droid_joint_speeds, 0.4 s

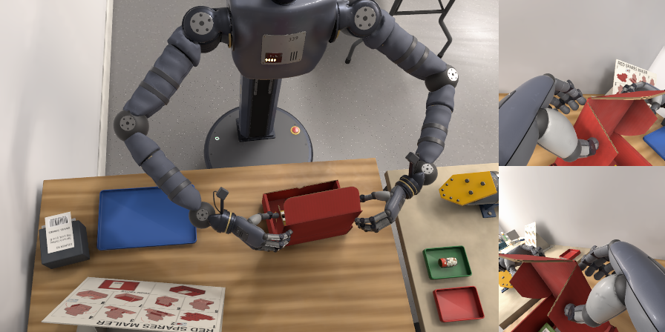R joints 68 45 -88 81 -5 31 139, 591 -65 203, -23 89 -39, 91 34 25, 52, tips 14 13 125, 21 80 125, 4 80 125, -13 81 122, -27 83 109. L joints 45 56 -57 89 -29 32 154, 579 160 206, -8 -92 -39, -94 19 -27, 52, tips 14 -13 124, 21 -80 125, 4 -80 125, -12 -81 122, -27 -83 109. Torso joints 699. Base. Camera 924 -246 1383, -40 9 -91, 14 99 4

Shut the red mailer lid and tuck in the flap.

[-0.01, 0.01, 0.00, 0.04, 0.00, -0.03, -0.01, 0.46, 0.000, 0.000, 0.000, 0.000, 0.000, 0.000, 0.000, 0.000, 0.000, 0.000, 0.000, 0.000, 0.000, 0.000, 0.000, -0.02, 0.01, 0.00, 0.03, 0.00, -0.02, 0.00, 0.46, 0.002, 0.001, 0.002, 0.000, 0.000, 0.000, 0.000, 0.000, 0.000, 0.000, 0.000, 0.000, 0.000, 0.000, 0.000, 0.000, 0.000, 0.000, 0.000]
